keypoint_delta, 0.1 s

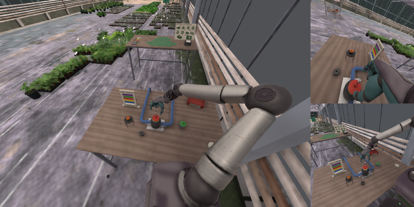R 6 587 448, -13 96 -24, -87 0 49, 42, tips 15 8 125, 15 86 126, 7 44 74, -10 40 66, -21 39 60. Base. Camera 778, 0 75 66, 100 0 0

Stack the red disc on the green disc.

R500553499495501503503500498t500500500i500500500m500500500r500500500l500500500 B500500500
